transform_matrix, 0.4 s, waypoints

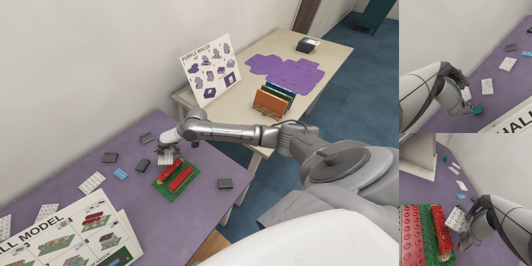R 599 -186 85, 5 7 -100, 48 87 9, 21, tips 16 25 123, 17 76 124, 7 48 68, -11 47 61. L 538 378 249, -2 -1 -100, -100 0 2, 42, tips 14 -22 134, 26 -80 135, 7 -80 135, -11 -44 72. Base. Camera 121 -41 779, 55 -36 -75, -54 -84 0
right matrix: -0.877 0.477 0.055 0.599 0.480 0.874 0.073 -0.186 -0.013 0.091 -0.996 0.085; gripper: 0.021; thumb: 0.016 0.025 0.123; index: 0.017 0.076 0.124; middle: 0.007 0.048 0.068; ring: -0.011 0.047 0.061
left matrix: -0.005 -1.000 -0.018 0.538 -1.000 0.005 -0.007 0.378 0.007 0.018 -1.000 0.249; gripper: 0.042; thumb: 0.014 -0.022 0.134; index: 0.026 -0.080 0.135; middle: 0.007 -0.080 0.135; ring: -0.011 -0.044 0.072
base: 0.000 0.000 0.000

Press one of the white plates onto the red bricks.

right matrix: -0.984 0.180 0.019 0.536 0.181 0.979 0.094 -0.166 -0.001 0.096 -0.995 0.124; gripper: 0.006; thumb: 0.017 0.038 0.119; index: 0.019 0.064 0.120
left matrix: -0.004 -1.000 -0.018 0.538 -1.000 0.004 -0.007 0.378 0.007 0.018 -1.000 0.249; thumb: 0.013 -0.022 0.134; ring: -0.011 -0.044 0.071
